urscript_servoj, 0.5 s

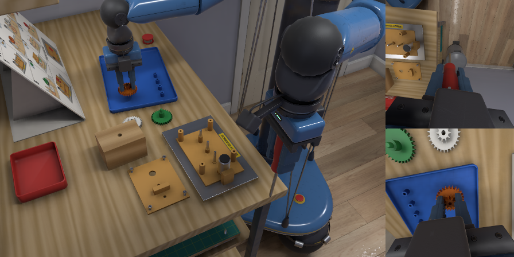R joints 42 -4 98 0 -94 -78, 328 -440 55, 0 0 -100, 59 -80 0, 21. L joints -20 38 70 0 -108 150, 613 21 236, 0 0 -100, 77 64 0, 27. Torso joints 841. Base. Camera 1045 14 723, -66 -23 -72, -34 94 0
servoj([0.7316, -0.0634, 1.7133, -0.0036, -1.6475, -1.3688]) # right
rq_move(197) # right
servoj([-0.3489, 0.6673, 1.2284, 0.0017, -1.8901, 2.6103]) # left
rq_move(183) # left
set_torso([0.841])
set_base([0.000, 0.000, 0.0000])

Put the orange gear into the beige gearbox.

servoj([0.3823, -0.0894, 1.8207, -0.0021, -1.7327, -1.0717]) # right
rq_move(255) # right
rq_move(254) # left
set_base([0.000, 0.000, -0.0002])
